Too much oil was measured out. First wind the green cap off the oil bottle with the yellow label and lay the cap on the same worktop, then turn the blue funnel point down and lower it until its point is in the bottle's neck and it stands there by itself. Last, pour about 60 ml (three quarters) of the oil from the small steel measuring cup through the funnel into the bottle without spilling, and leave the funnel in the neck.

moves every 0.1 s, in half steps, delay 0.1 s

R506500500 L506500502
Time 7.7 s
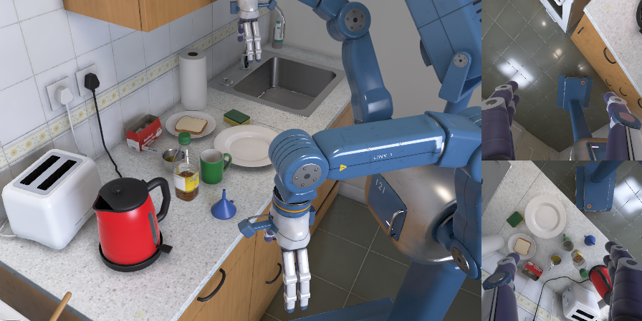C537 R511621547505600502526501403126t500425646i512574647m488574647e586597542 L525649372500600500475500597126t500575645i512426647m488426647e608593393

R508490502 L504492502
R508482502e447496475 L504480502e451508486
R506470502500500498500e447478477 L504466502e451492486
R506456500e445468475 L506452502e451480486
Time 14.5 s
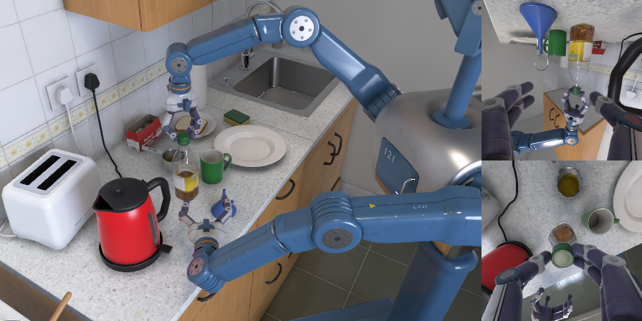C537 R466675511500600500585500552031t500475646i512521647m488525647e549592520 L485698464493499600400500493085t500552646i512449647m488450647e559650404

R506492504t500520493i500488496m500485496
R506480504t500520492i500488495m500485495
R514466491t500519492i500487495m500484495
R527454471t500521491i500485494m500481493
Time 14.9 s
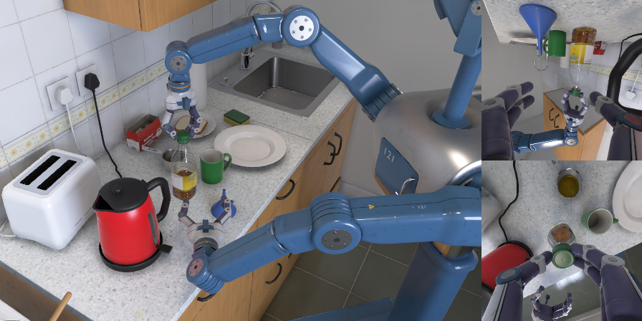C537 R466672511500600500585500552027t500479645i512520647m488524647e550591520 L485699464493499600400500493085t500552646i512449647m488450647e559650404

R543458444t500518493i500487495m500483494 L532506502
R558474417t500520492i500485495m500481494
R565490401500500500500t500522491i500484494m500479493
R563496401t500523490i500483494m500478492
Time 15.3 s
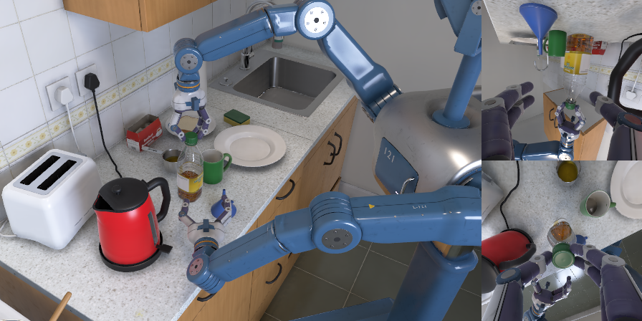C537 R476667495499600501585500552026t500479645i512520646m488524647e557582511 L485698464494499600400500494085t500552646i512449647m488450647e559650404

R551496407
R536498414
R524498421
R516498425
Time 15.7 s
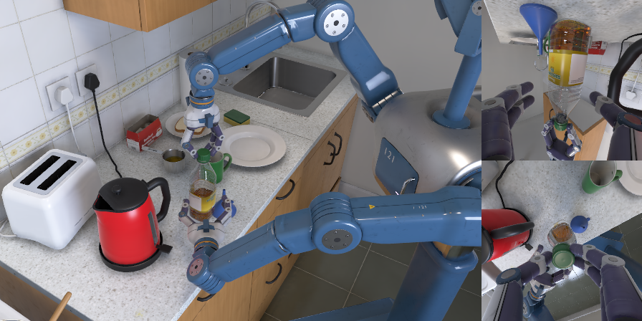C537 R483667477499600501585500552026t500479645i512520646m488524647e563579497 L485698464493499600400500493085t500552646i512449647m488450647e559650404

R511496435
R510496451
R509496474
R505496490
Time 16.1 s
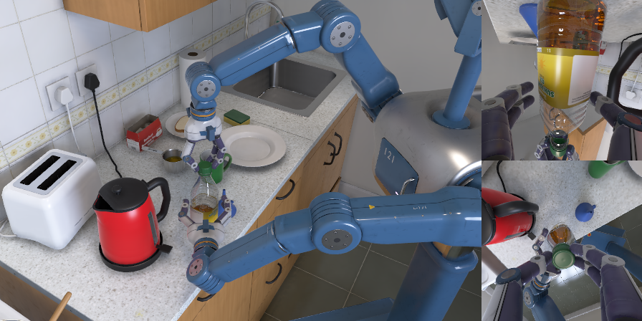C537 R484667466499600501585500552026t500479645i512520646m488524647e564581489 L485698464493499600400500493085t500552646i512449647m488450647e559650404

hold
hold
hold
hold
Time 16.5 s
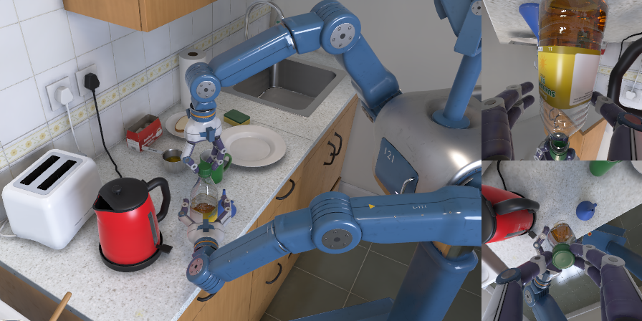C537 R484667466500600500585500552026t500479645i512520646m488524647e563581488 L485698464493499600400500493085t500552646i512449647m488450647e559650404

hold
R508494504
hold
R508494502
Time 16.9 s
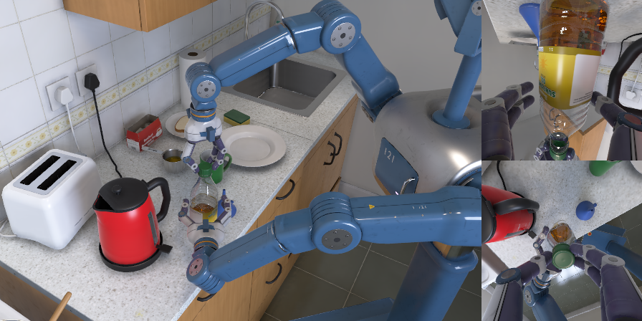C537 R484667466499600500585500552026t500479645i512520646m488524647e564580489 L485698464493499600400500493085t500552646i512449647m488450647e559650404

hold
hold
hold
hold
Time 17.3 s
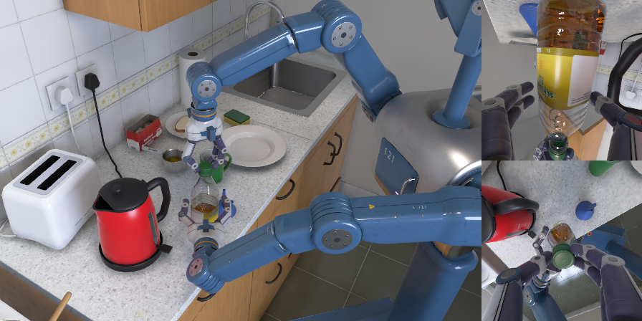C537 R484667466499600500585500552026t500479645i512520646m488524647e564580489 L485698464493499600400500493085t500552646i512449647m488450647e559650404

hold
hold
hold
hold
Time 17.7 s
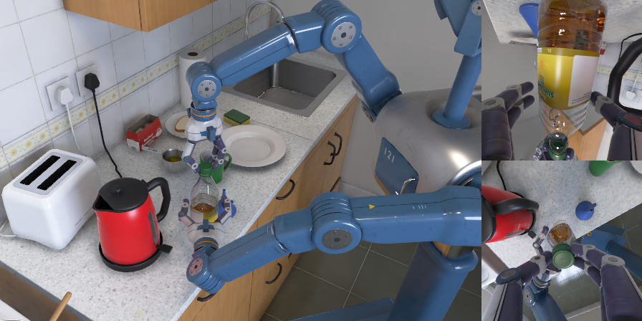C537 R484667466499600500585500552026t500479645i512520646m488524647e564580489 L485698464493499600400500493085t500552646i512449647m488450647e559650404

hold
hold
Lt500495500i500505500m500505500
hold
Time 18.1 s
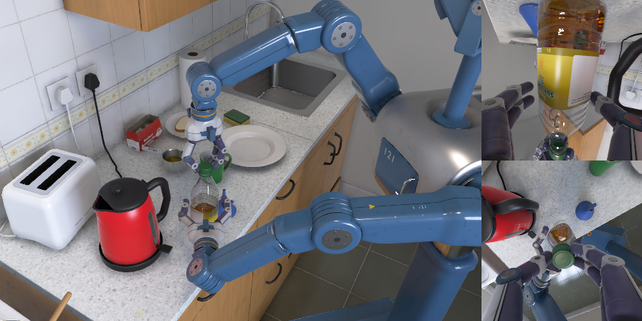C537 R484667466499600500585500552026t500479645i512520646m488524647e564580489 L485698464493499600400500493084t500551646i512450647m488450647e559650404

Lt500495500i500505500m500505500
Li500505500m500505500
Li500505500m500505500
Lt500503500i500505500m500505500
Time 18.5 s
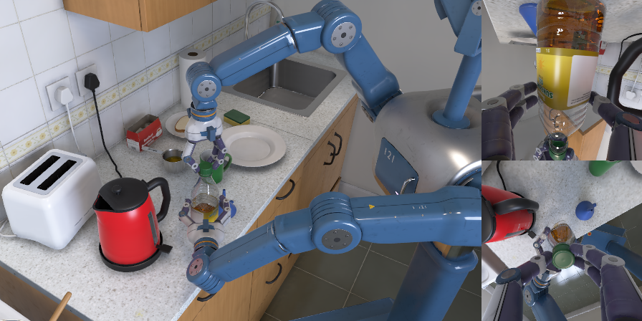C537 R484667466500600500585500552026t500479645i512520646m488524647e564580489 L485698464493499600400500493073t500547646i512456647m488457647e559650404

Li500505500m500505500
Li500505500m500505500
Li500505500m500505500
Li500505500m500499500
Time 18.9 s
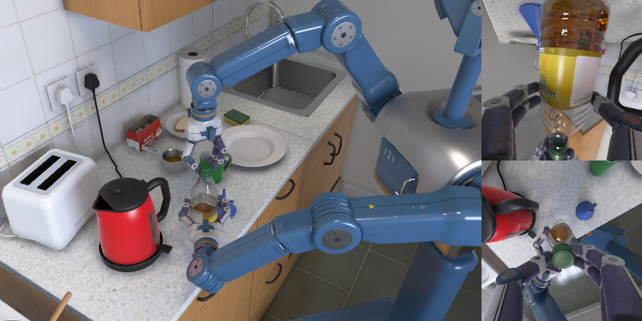C537 R484667466499600500585501552026t500479645i512520646m488524647e564580489 L485698464493499600400500493072t500550646i512461647m488461647e559650404

Li500501500
Lt500489499i500506499m500507499
Lt500478498i500513498m500515498
Lt500471496i500521496m500521496
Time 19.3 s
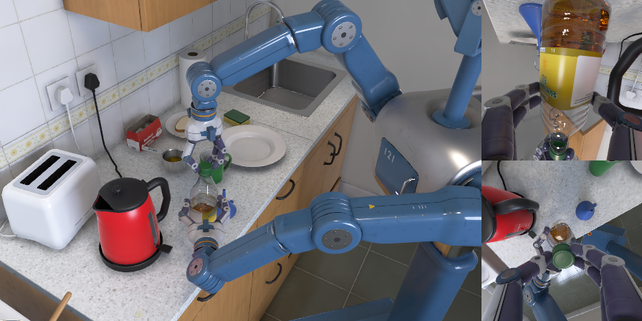C537 R484667466499600500585501552026t500479645i512520646m488524647e564580489 L485698464493499600400500493068t500547645i512462647m488461646e559650404

R506496500500490500500
R506496500500468500500 Lt500473495i500523495m500522495
R506496500500442500500 Lm500522496
R508496500500414500500
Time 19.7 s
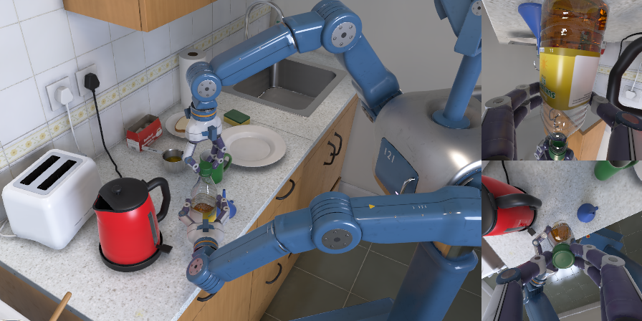C537 R484666466499600500573501569026t500479645i512520646m488524647e564580489 L485698464493499600400499493064t500544645i512463647m488462646e559650404

R508498500502396500500
R510500499502388500500
R510500499502390500500
R508500502500392500500
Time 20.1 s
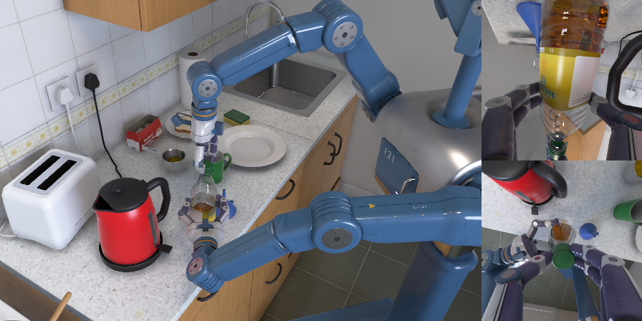C537 R485666466499600500505500600026t500479645i512520646m488524647e565580488 L485698464493499600400499493064t500544645i512463646m488462647e559650404

R508498502500392500500
R508498502500392500500
R508496502502390500500
R508496502502390500500
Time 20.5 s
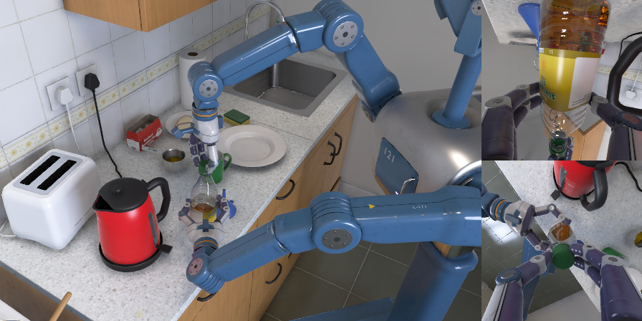C537 R485666466499600500433499574026t500479645i512520646m488524647e565580488 L485698464493500600400500493064t500544645i512464646m488462647e559650404

R508496502500390500500
R508496504500392498500
R506496504500392498500
R506496504500390500500
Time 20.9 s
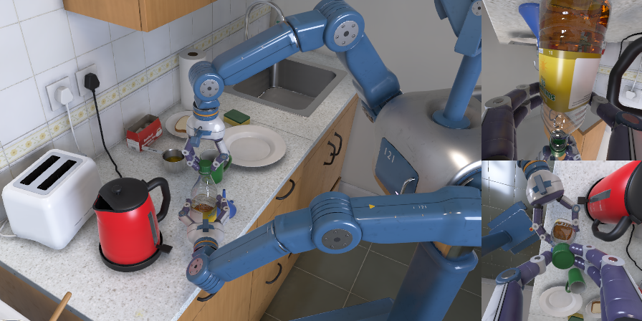C537 R485666466499600500400499505026t500479645i512520646m488524647e565579489 L485698464493500600400500493064t500544645i512464646m488463647e559650404

R504496502500390500500
R504496502502390500500
R504496502502390498500
R504496502502392498500
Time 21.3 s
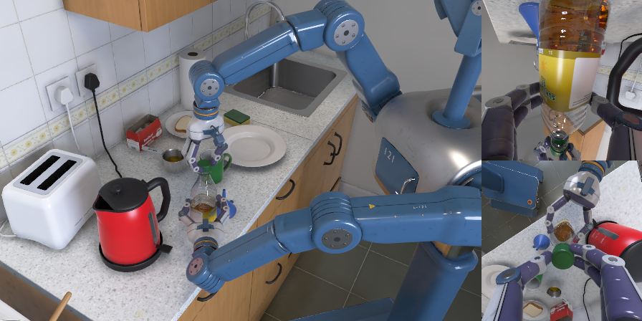C537 R485666467499600500426499433026t500478645i512519646m488523647e565579489 L485698464493500600400501493064t500545645i512464646m488463647e559650404

R504496502502388498500
R502496502502390500500
R502496502500392500500
R502496502502392500500
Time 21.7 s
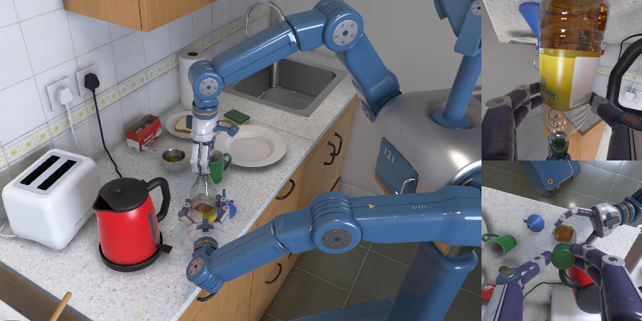C537 R485666467499600499496499400026t500478645i512519646m488523647e565579490 L485698464493500600400501493064t500545645i512464646m488464647e559650404

R502496502502392500500
R502496500502392500500
R502496498502392500500
R504496498502392502500
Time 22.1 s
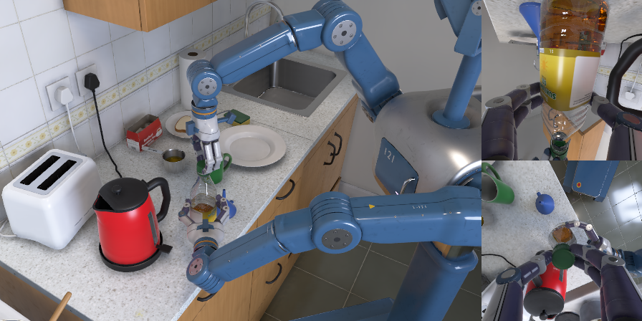C537 R484666467500600500568500427026t500479645i512519646m488524647e564580489 L485698464493499600400501493064t500545645i512464646m488464647e559650404

R504498498500402502500
R504496500500420500500
R504494500500448500500
R504490500
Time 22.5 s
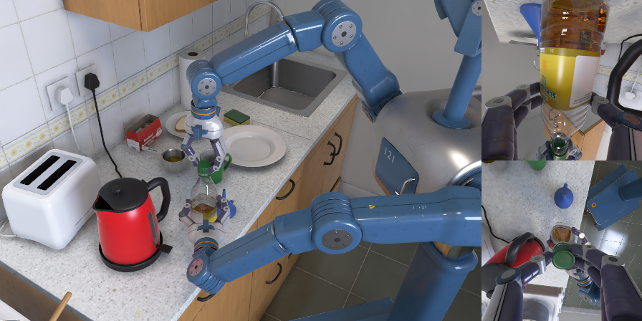C537 R484666466500600500597500476026t500479645i512519646m488524647e564580489 L485698464493499600400501493064t500545645i512464646m488464647e559650404

R506488500500494500500
hold
hold
hold
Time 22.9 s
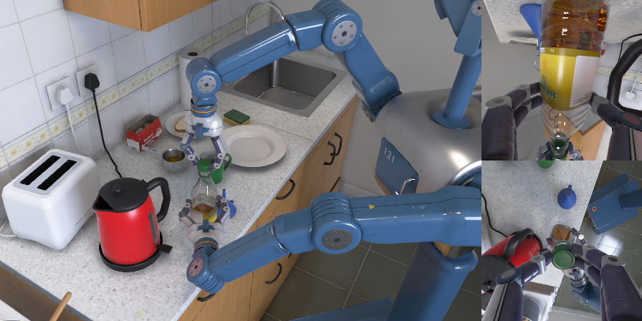C537 R484664466500600500598500479026t500479645i512519646m488524647e564580489 L485698464493499600400501493064t500545645i512464646m488464647e559650404

R506484502
R506468510
R514458537496494500500
R525464567494488500500
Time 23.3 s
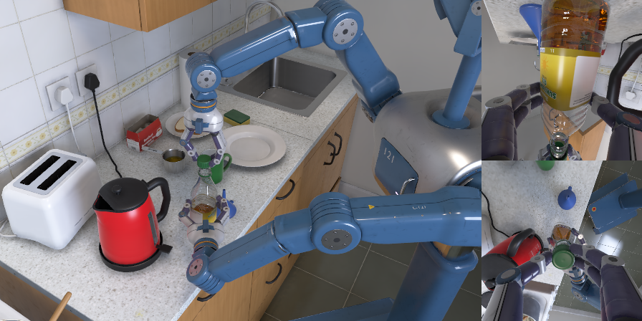C537 R485660469500600499598500480026t500479645i512519646m488524647e566578492 L485699464493499600400500493064t500545645i512464646m488464647e559650404

R535500590492484498500
R539544598496484498500
R534584582500488498500
R529608565506494498500
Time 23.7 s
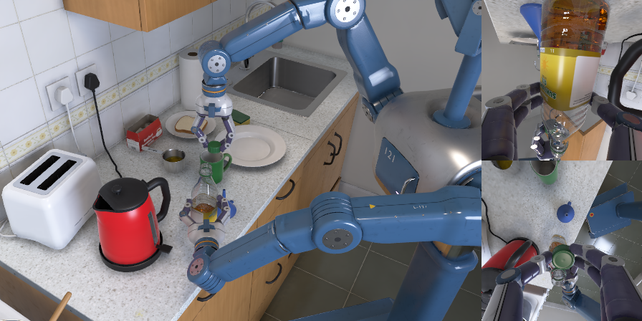C537 R491667487501600495600499490026t500479645i512519646m488524647e568574509 L486698465493500600400500493064t500545645i512464646m488464647e559650404

R531620561508502500500
R533616564506508502500
R538608572502514502500
R540606580502516502500
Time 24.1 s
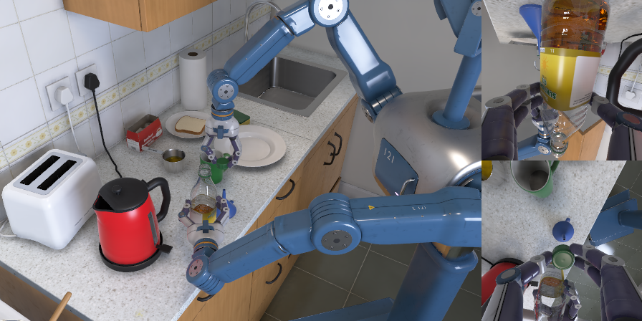C537 R497691500501600497599499487026t500479645i512519646m488524647e562580522 L485699464493499600400500493064t500545645i512464646m488464647e559650404

R540610580504514502500
R538612572506512502500
R531610555
R524600535506504502500
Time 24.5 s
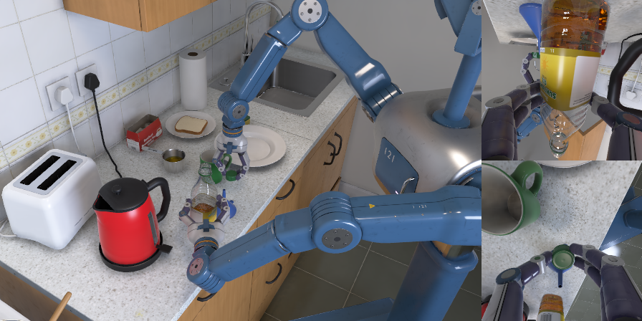C537 R503714513500600498598499479026t500479645i512519646m488524647e554592538 L485698465493500600400500493064t500545645i512464646m488464647e559650404

R519580521
R515552511
R510532507
R510522507
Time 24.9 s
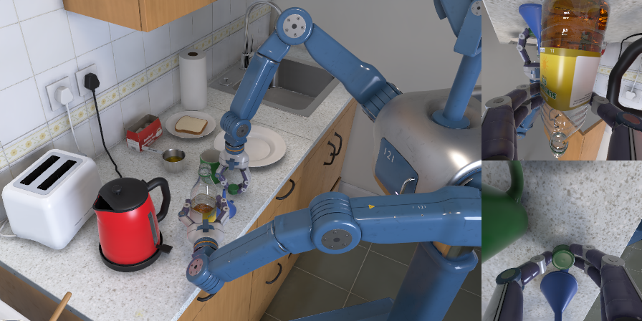C537 R504728515500600500598500479026t500479645i512519646m488524647e548599536 L485698464493499600400500493064t500545645i512464646m488464647e559650404

hold
R510502507
hold
hold
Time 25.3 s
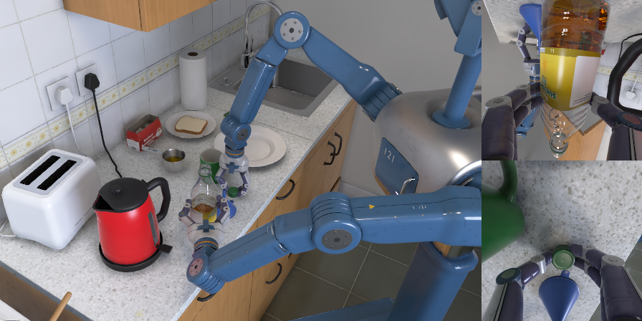C537 R504729515500600500598500479026t500479645i512519646m488524647e547601535 L485699464493499600400500493064t500545645i512464646m488464647e559650404

Rt500517493i500488496m500483494
R510496507t500506498i500496499m500494498
Rt500499500i500501500m500501500
R508494508t500497500i500503500m500503500
